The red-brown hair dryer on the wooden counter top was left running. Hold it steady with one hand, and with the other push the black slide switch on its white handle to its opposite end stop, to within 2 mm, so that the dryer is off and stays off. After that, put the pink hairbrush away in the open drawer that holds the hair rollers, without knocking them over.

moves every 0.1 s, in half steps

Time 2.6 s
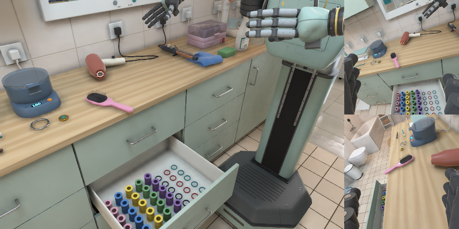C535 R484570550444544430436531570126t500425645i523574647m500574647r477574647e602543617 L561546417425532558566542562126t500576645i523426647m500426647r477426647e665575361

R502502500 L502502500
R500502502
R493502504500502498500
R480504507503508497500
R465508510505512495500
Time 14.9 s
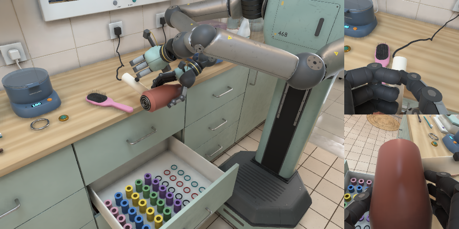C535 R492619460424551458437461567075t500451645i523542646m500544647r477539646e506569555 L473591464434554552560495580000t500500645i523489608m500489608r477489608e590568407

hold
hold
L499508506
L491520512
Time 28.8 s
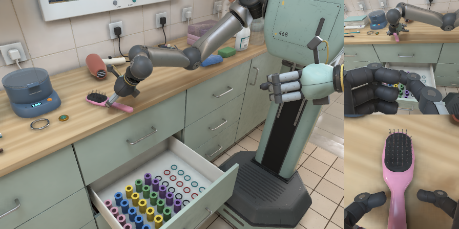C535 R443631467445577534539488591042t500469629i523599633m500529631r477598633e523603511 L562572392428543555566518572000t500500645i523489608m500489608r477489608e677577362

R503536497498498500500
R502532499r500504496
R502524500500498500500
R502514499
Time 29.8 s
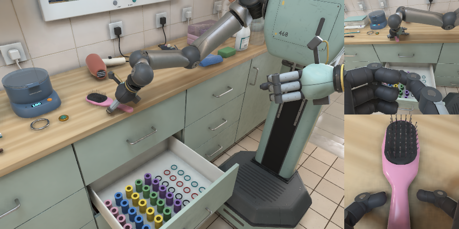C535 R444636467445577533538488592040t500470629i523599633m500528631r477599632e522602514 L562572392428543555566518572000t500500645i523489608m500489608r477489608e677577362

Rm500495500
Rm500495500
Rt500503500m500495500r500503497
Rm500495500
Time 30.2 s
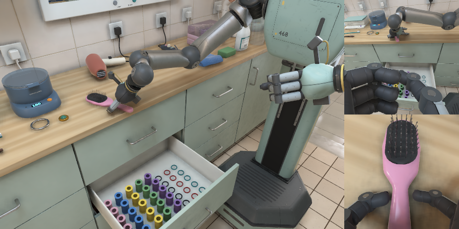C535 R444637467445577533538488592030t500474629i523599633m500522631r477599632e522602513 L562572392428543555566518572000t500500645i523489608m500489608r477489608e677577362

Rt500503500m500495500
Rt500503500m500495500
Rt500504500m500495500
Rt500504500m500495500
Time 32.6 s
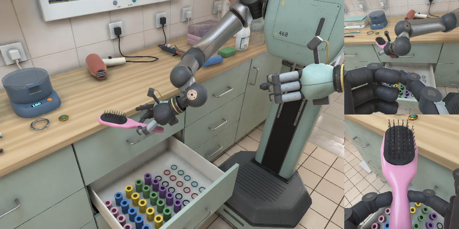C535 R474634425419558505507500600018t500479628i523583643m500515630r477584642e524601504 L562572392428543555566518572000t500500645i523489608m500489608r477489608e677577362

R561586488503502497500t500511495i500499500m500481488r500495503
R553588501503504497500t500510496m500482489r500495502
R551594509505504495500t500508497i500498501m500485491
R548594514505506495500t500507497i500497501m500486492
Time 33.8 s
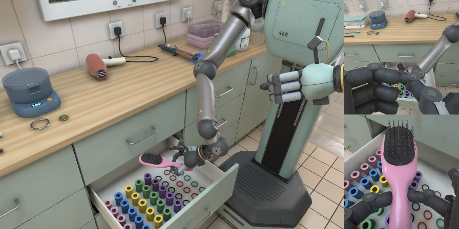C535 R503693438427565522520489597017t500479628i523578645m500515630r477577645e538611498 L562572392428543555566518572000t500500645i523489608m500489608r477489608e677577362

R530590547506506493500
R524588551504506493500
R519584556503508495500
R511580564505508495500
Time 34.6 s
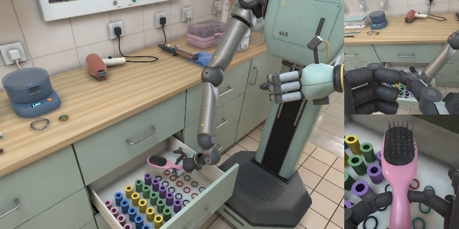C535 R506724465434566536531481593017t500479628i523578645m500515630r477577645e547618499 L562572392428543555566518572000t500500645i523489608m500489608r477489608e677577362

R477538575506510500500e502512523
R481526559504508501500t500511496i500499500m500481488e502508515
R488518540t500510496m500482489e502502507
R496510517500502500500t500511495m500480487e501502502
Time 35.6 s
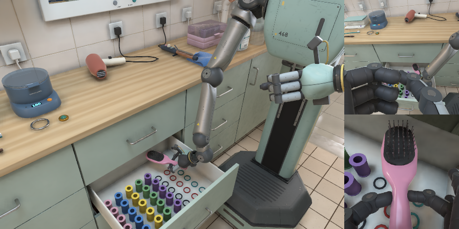C535 R502730478437565542537478590017t500479628i523578646m500515630r477577645e547620503 L562572392428543555566518572000t500500645i523489608m500489608r477489608e677577362

hold
hold
hold
L501502502
R500512502e500510500 L501512502e502508500
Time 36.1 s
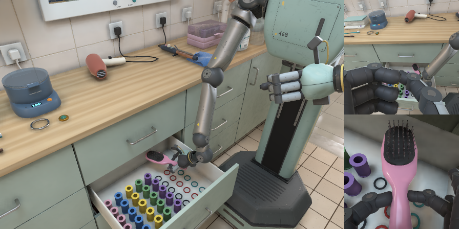C535 R501730478437565542537478590017t500479628i523578646m500515630r477577645e547620503 L562572392428543555566518572000t500500645i523489608m500489608r477489608e677577362

R500528502e500528500 L501528502e502524499
R502544500e503542497 L501544502e502540500
R502552500e511546490 L502552500e501548502
R500552500e514544487 L502552500e501546502
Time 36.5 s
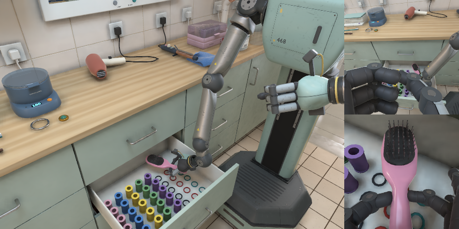C535 R501739478437565542537478590017t500479628i523578646m500515630r477577645e549628502 L562581392428543555566518572000t500500645i523489608m500489608r477489608e678585363

R500546500e508542494 L501546502e500542500
R500540500e500540500 L501540502e500540500
R501540502e498540501 L501538502e498540500
R500538500e495540503 L501538502e498538500
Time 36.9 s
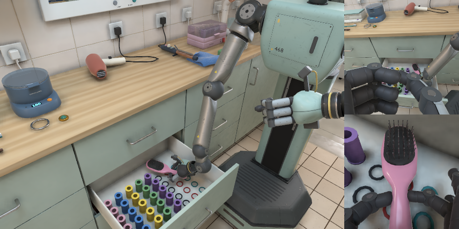C535 R501747478437565542537478590017t500479628i523578646m500515630r477577645e550637501 L562589392428543555566518572000t500500645i523489608m500489608r477489608e678594363

R500528500e484538515 L500528502e495534497
R500514502e487522511 L500514502e495520497
Re495506503
hold
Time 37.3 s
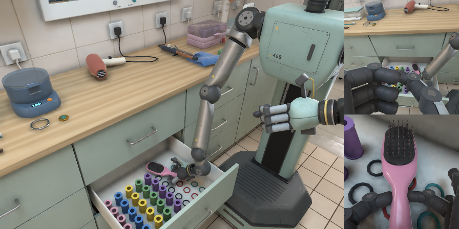C535 R501752478437565542537478590017t500479628i523578646m500515630r477577645e547642503 L562594392428543555566519572000t500500645i523489608m500489608r477489608e677599362

R502502500
hold
hold
R502506500
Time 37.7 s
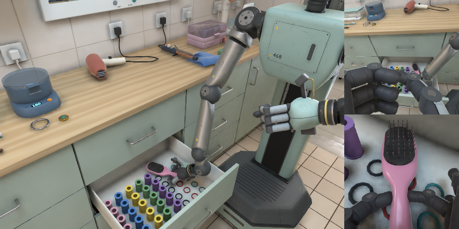C535 R501752478437565542537478590017t500479628i523578646m500515630r477577645e548642502 L562594392428543555566518572000t500500645i523489608m500489608r477489608e677599362

R502510500
R500512500
R500512502
R501512502
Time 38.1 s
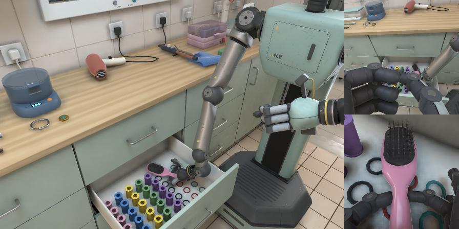C535 R501754478437565542537478590017t500480628i523578646m500515630r477578645e550642500 L562594392428543555566518572000t500500645i523489608m500489608r477489608e677599362

R501500502
hold
hold
hold
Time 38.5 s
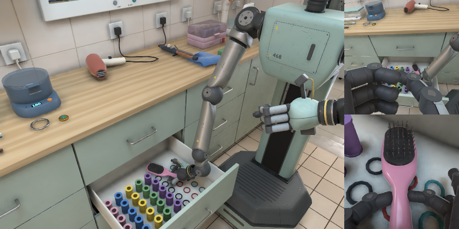C535 R501754478437565542537478590017t500480628i523578646m500515630r477578645e550642501 L562594392428543555566518572000t500500645i523489608m500489608r477489608e677599362

hold
R500500500
hold
R500502500
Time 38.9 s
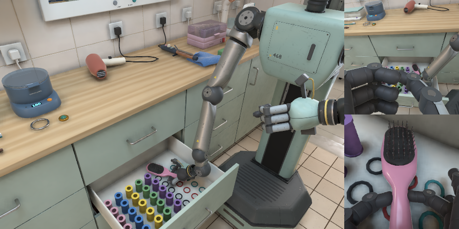C535 R501754478437565542537478590017t500480628i523578646m500515630r477578645e550642500 L562594392428543555566518572000t500500645i523489608m500489608r477489608e677599362

R502504500
R501506502t500507497m500486492
Rt500501500m500498500
Rt500499500m500500501
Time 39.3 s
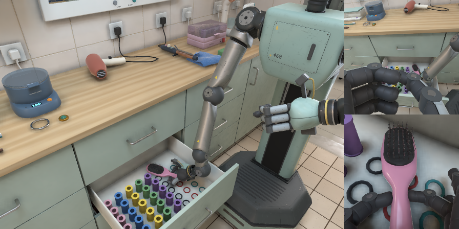C535 R501754478437565542537478590019t500479628i523578646m500516631r477578645e550642500 L562594392428543555566519572000t500500645i523489608m500489608r477489608e677599362

Rm500500499
Rt500498500m500499499
Rm500500499
Rt500494501i500502499m500503499r500502499
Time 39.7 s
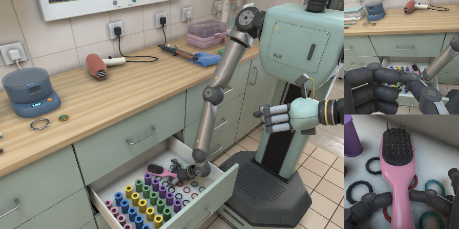C535 R501754478437565542537478590022t500478627i523578646m500518632r477578645e550642500 L562594392428543555566518572000t500500645i523489608m500489608r477489608e677599362

Rt500490502i500513493m500510499r500510495
Rt500488502i500514492m500511498r500520489
Rt500491502i500514492m500507500r500520488
Rt500497501i500512491m500502500r500515489
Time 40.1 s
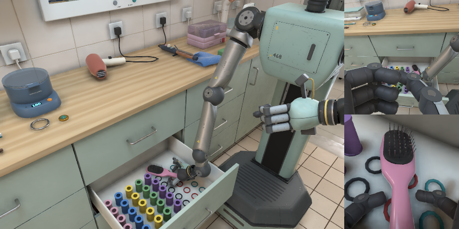C535 R501754478437565542537478590041t500468629i523592637m500527630r477597634e551642500 L562594392428543555566518572000t500500645i523489608m500489608r477489608e677599362

Rt500502500i500511492
Ri500505496m500499500r500504496
Rt500503500i500504496
R500494498502500499500i500504496r500506494
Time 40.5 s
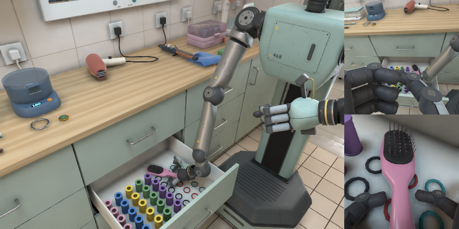C535 R501754478437565542537478590039t500470629i523598633m500527630r477598633e551642500 L562594392428543555566518572000t500500645i523489608m500489608r477489608e677599362

R502478490505500495500t500502500i500504496r500504496
R505458481506502491500t500496500i500507494m500504500
R507436471509502490500t500492504m500507502r500504496
R506424460508502492500t500489509i500504496m500510507r500504496
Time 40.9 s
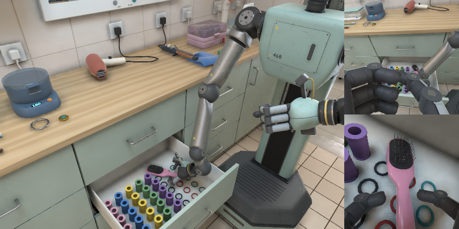C535 R503744473441567546536470589046t500467631i523602629m500531632r477598633e545640502 L562594392428543555566518572000t500500645i523489608m500489608r477489608e677599362

R503420445503500495500m500509508r500504496
R501422438498498500500t500496504
R503422437496496501500i500503497
R503422437495496503500i500504496
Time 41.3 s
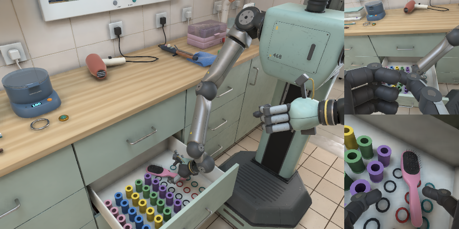C535 R503729462442568544534471590060t500461637i523599633m500538639r477598633e542638501 L562594392428543555566518572000t500500645i523489608m500489608r477489608e677599362

R504422435495498503500i500504496r500504496
R504432443495498503500i500504496
R505446456t500499500i500504496
R502466474i500504496
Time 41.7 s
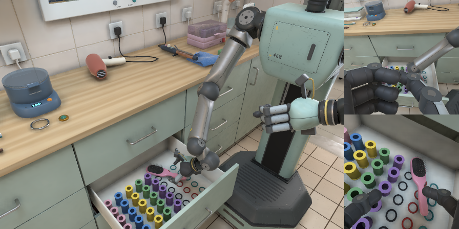C535 R504713448440569540532474591060t500461637i523599633m500538639r477597634e544637498 L562594392428543555566518572000t500500645i523489608m500489608r477489608e677599362

R501486488500500502500
Rr500504496
R501502502
Ri500504496
hold
Rr500504497
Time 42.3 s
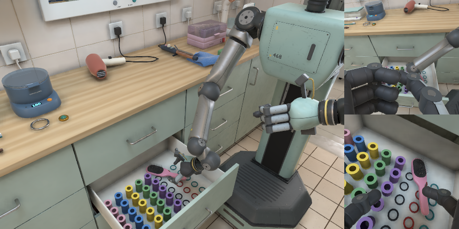C535 R504712447439569540532475591060t500460637i523598633m500538639r477597634e544637497 L562594392428543555566518572000t500500645i523489608m500489608r477489608e677599362

hold
Ri500504496
Rr500504496
Rr500504497
hold
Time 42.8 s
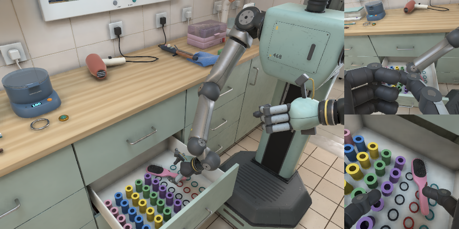C535 R504712447439569540532475591061t500460637i523598633m500538639r477600632e544637497 L562594392428543555566518572000t500500645i523489608m500489608r477489608e677599362

Ri500504496
hold
Ri500506494
hold
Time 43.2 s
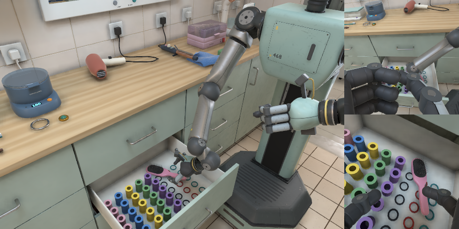C535 R504712447439569540532475591061t500460637i523598633m500538639r477603629e544637497 L562594392428543555566518572000t500500645i523489608m500489608r477489608e677599362

hold
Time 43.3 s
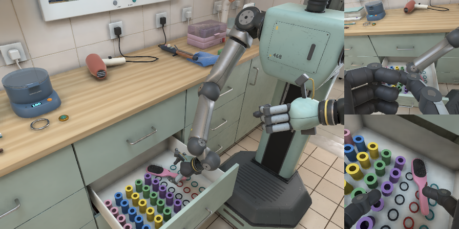C535 R504712447439569540532475591061t500460637i523599633m500538639r477603629e544637497 L562594392428543555566518572000t500500645i523489608m500489608r477489608e677599362

Ri500504496
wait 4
Ri500504496
hold
hold
hold
Ri500504496
hold
hold
hold
Ri500504496
hold
hold
hold
Ri500504496
done
